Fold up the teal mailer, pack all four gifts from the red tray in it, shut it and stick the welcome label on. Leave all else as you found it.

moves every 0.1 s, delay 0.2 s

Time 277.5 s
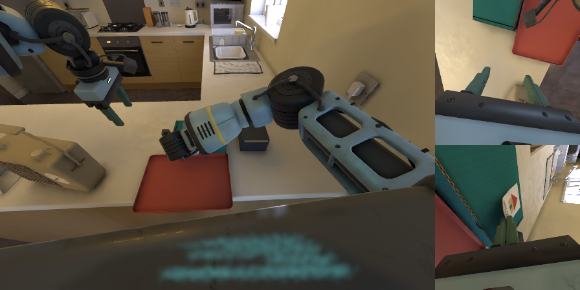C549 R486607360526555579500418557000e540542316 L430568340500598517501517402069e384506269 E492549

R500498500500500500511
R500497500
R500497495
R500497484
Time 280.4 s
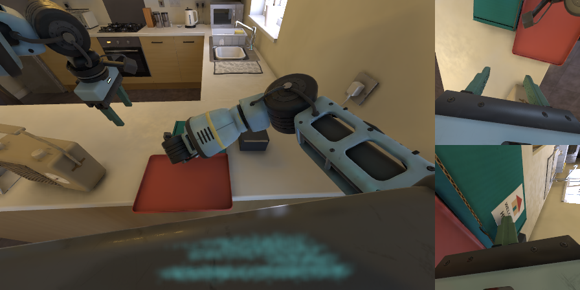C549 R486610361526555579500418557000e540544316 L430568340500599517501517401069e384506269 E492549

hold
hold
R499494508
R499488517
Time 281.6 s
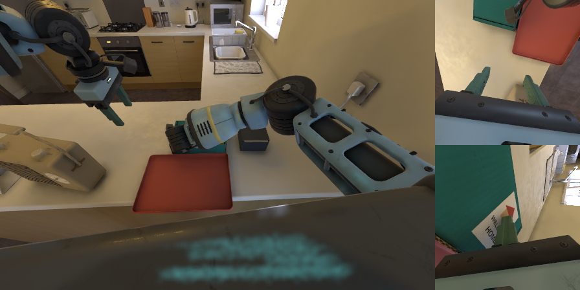C549 R486610371526555580500418557000e539545316 L430568340500598517501517402069e384506270 E492549

R500489521
R500496525
R500508517
R500513507
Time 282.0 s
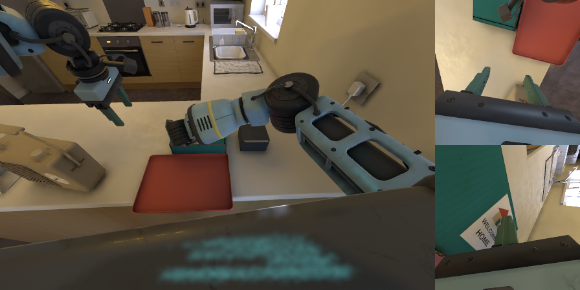C549 R486607377526555579500418557000e539544316 L430568340500598517501517402069e384506269 E492549

R500510501
R500505500
hold
hold
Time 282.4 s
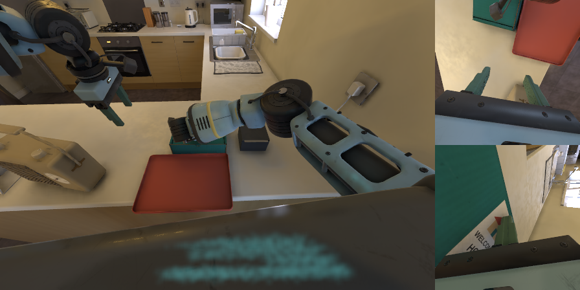C549 R486610380526555579500418557000e538547316 L430568340500598517501517402069e384506270 E492549

hold
hold
R500490499
R502476498499500500510
R508467499500501500507
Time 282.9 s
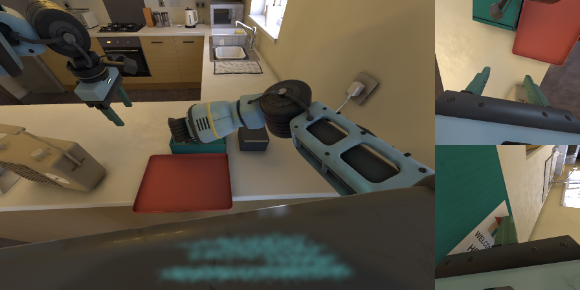C549 R486609380526555580500418557000e538546316 L430568340500599517501517402069e384506270 E492549

R516470499500502499512 L502500499500500500496
R530477502499502498500 L514510499501500500500
R541481506499503498520 L527521500503500500500
R549484508500504498500 L535527501504501500496
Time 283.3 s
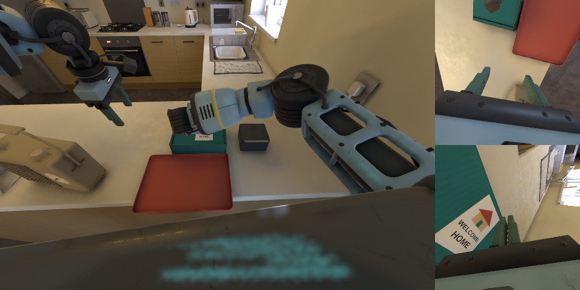C549 R491597379527555579500418557012e546537318 L431568340500598518502518402065e385506270 E492549

R550485508500503498512 L539529500504501500500
R550485507500503498500 L540530499504501500496e523501520
R550484507500503498511 L540530498504501500500
R550485507500503498500 L540530499504500500496
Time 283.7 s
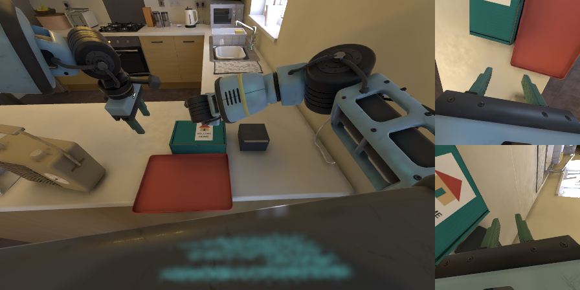C549 R511590382532554577500418557037e563530318 L447580340500597523501523403057e393507278 E492549

R550485507500503498511e536485492 L540531499504500499500
R550485507500504497500 L540531499504501499496
R549484507500504497511 L540530499505501500500
R550486507499503498500 L540531499504501500496
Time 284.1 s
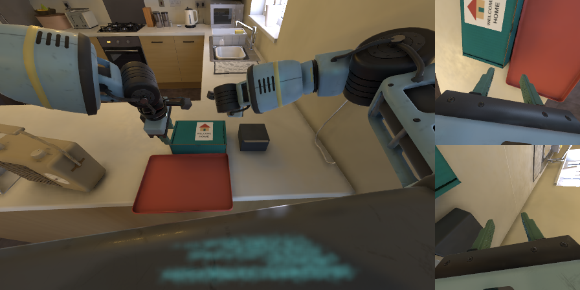C549 R533583385537553576500418557059e579524315 L464593340500596528500528404049e405510287 E492549

R547485507500503498500 L538527500504501500500e536511517
R529490504 L524517500503500500496
R509497501
L498501500500500499496
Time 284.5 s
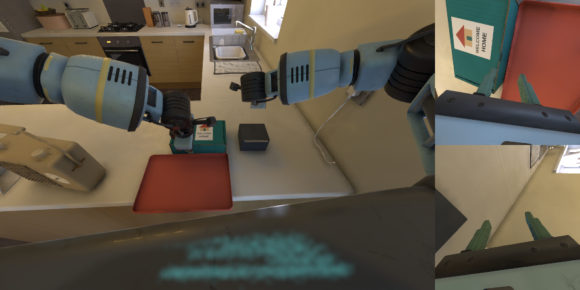C549 R553577388543552574500418557070e592521311 L480606339500594534499534406041e419515294 E492549

hold
R500500500 L500500500500500500496
hold
L501499500500500500496
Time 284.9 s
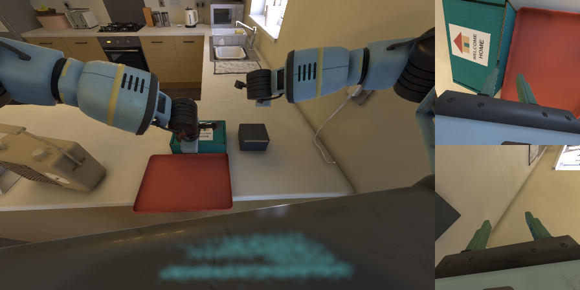C549 R553577388543552574500418557070e592521311 L481606339500594534499534406033e419515295 E492549

R501500500
L499500500500500500496
hold
L500500500500500500496
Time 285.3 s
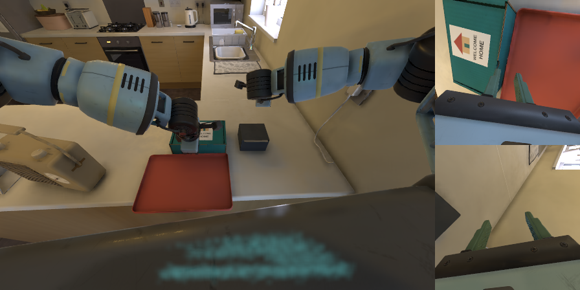C549 R554577388543552574500418557070e592521311 L481606339500594534500534406025e419515294 E492549

hold
L500500500500500500496
hold
L500500500500500500496
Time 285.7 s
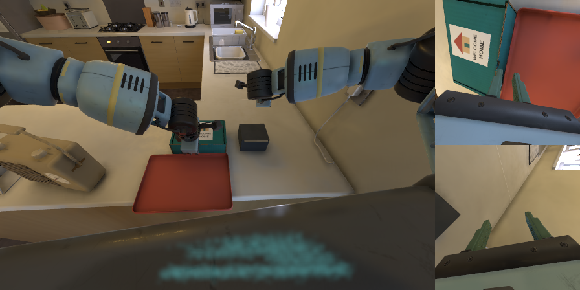C549 R554577388543552574500418557070e592521311 L481606339500594534500534406017e419515294 E492549

hold
L500500500500500500497
hold
L500501500500500500497
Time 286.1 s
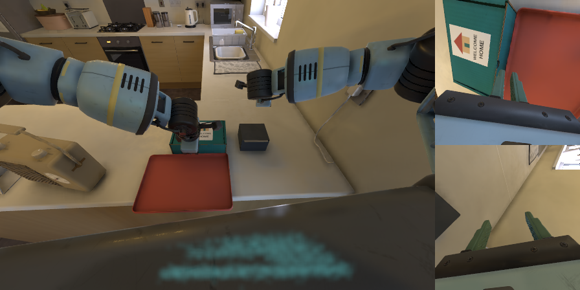C549 R554577388543552574500418557070e592521311 L481606339500594534500534406010e419515294 E492549

hold
L500501500500500500497
L500511503
L500527506500499500500
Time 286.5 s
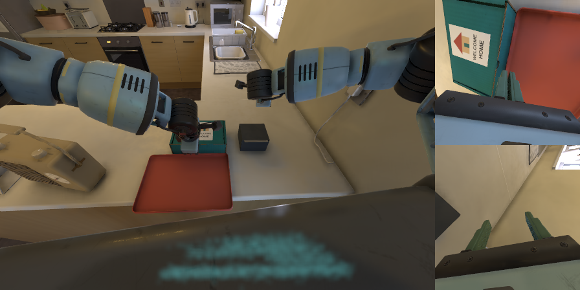C549 R554577388543552574500418557070e592521311 L481606339500594534500534406000e419515295 E492549

L500533510
L501527512
L500516513
L500508514
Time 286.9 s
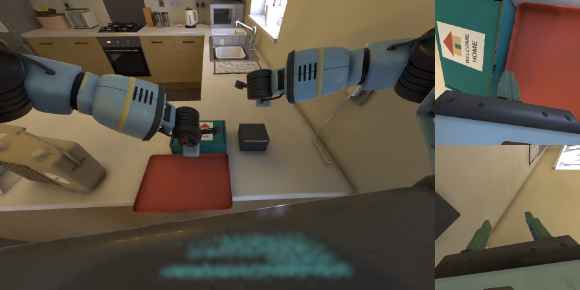C549 R554577388543552574500418557070e592521311 L481617342500594534500534406000e422523298 E492549

R500500499 L500503518
L500501522
L499500525
L499500527
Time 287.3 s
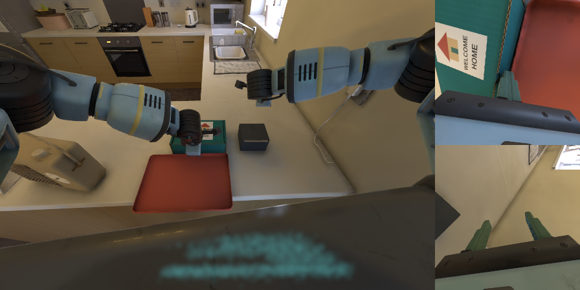C549 R554576388543552574500418557070e592521311 L481620349500594534500534406000e423528299 E492549

L499500528
L500500527e511509504
L500500526
L500500526
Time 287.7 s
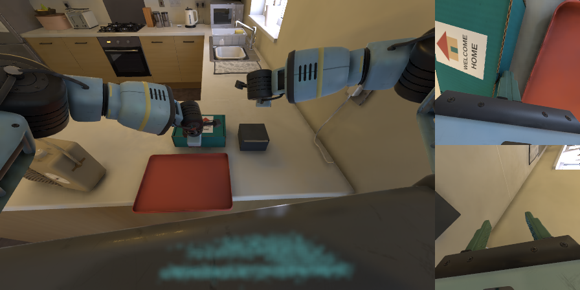C549 R554577388543552574500418557070e592522311 L480620361500594534501534406000e427532301 E492549

L500499519
L499500509
hold
L500500500
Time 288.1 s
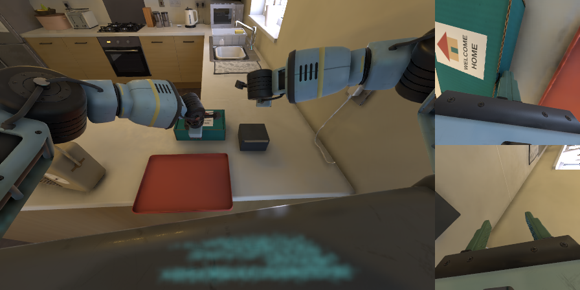C549 R554576388543552574500418557070e593521311 L480620369500594534501534406000e430536301 E492549

L500500499
L496499487498499500500
L490499470495499500500
L486498460493499500500
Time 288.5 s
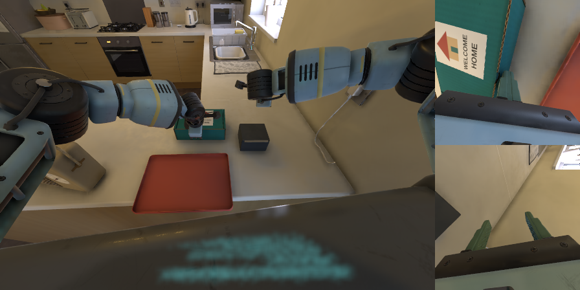C549 R554576388543552574500418557070e593521311 L480620368500594534501534406000e429535301 E492549

L485498457492499500500
L486498457492499500500
L487500459493499500500e480486492
L489505467494499500500
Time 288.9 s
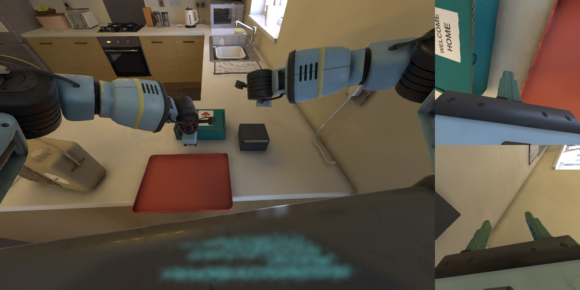C549 R554576388543552574500418557070e593521311 L475619352500597525502525403000e418528298 E492549

L493511475494499500500
L496519485495499500500
L499523492496500500500
L500518496
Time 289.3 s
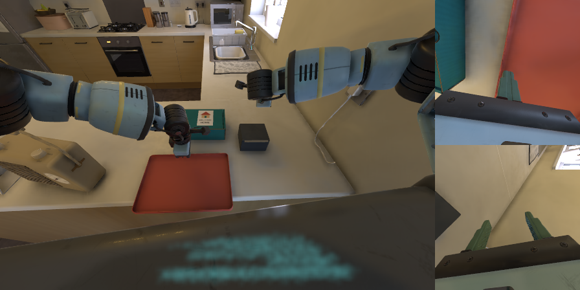C549 R554576388543552574500418557070e593521311 L471622339499599517503517401000e414528297 E492549

hold
L500501500
hold
hold
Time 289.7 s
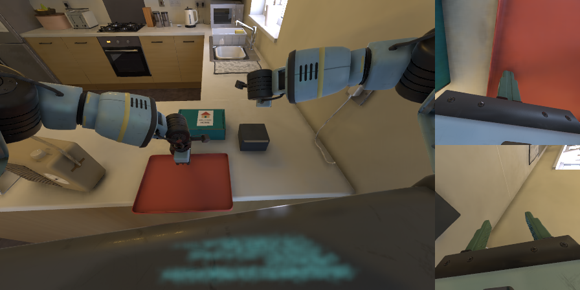C549 R554576388543552574500418557070e593521311 L470627337499599514503514401000e414531297 E492549

L500500505
L500500511
L499500516
L499500518
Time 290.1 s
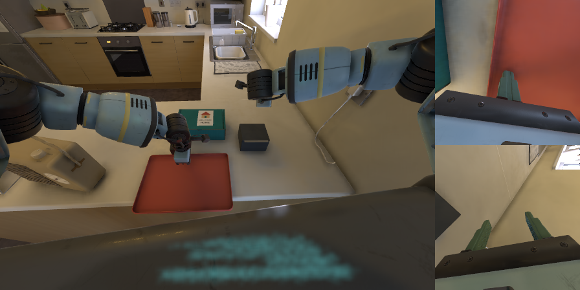C549 R554576388543552574500418557070e593521311 L470628339499599514503514401000e415532298 E492549

L499500520
L499500523
L499500525
L499500524
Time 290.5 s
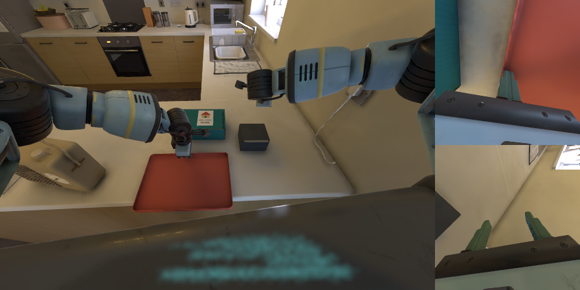C549 R554576388543552574500418557070e593521311 L470628347500599514503514401000e417535299 E492549

L499500524
L499500524
L499500517
L499500507
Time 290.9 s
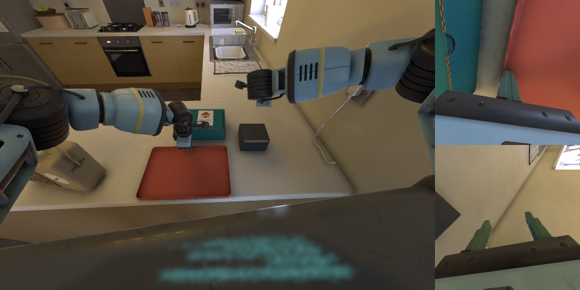C549 R554576388543552574500418557070e593521311 L470628357500599514503514401000e422540300 E492549

L500500502
hold
hold
L500490495
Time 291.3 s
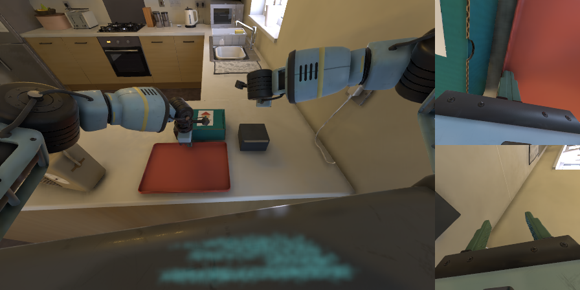C549 R554576388543552574500418557070e593521311 L469628361500599514503514401000e422541301 E492549

L500477489500500500510
L498468486500499500506e488471494
L494468484500500500511
L485468486
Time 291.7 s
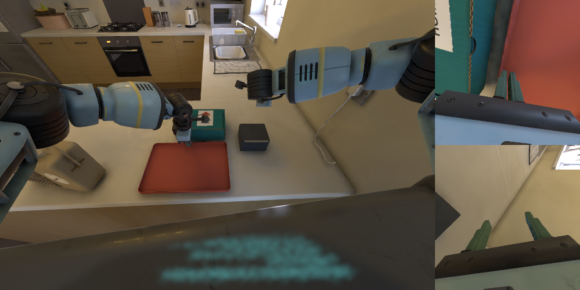C549 R554576388543552574500418557070e593521311 L469619357500599514504514401009e419533299 E492549

L475467487500500500515
L468467488500500500500
L466468488500501500514
L466468489501501500500
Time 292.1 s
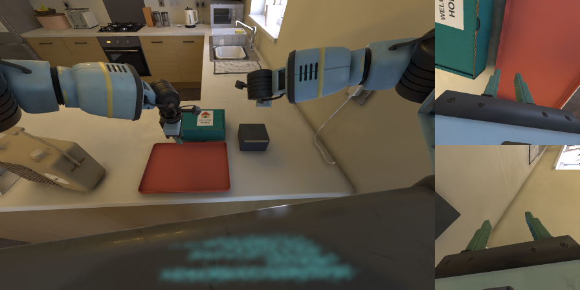C549 R554576388543552574500418557070e593521311 L460605351500599515503515401029e407523293 E492549

L467468489501501500514
L466468489e473483476
L465468489500501500513e474484474
L465468489
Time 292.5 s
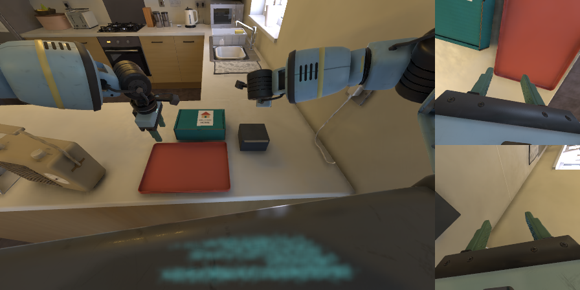C549 R554576388543552574500418557070e593521311 L445591346500599517502517401057e394515283 E492549

L466468489501501500500
L477478492
L490491496
hold
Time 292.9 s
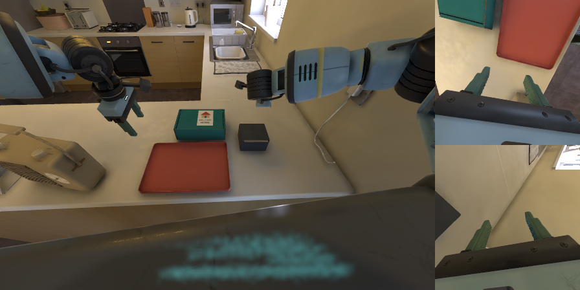C549 R554577388543552574500418557070e593522311 L432579342501598518500518402070e384511273 E492549

hold
hold
hold
hold
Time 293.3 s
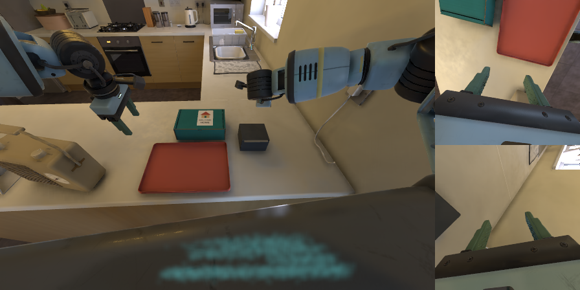C549 R554577388543552574500418557070e592521311 L431579342501598518500518402070e383511272 E492549

hold
hold
hold
hold
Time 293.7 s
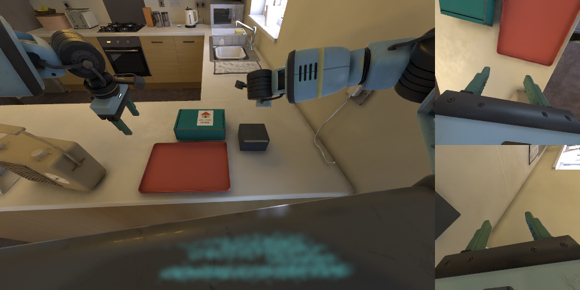C549 R554577388543552574500418557070e592521311 L431579342500598518500518402070e384511272 E492549

hold
hold
hold
hold
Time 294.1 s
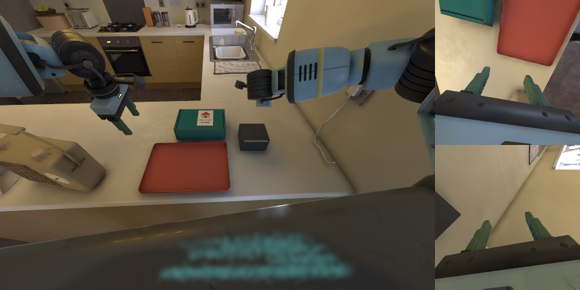C549 R554577388543552574500418557070e592521311 L431579342500598518500518402070e384511272 E492549

done
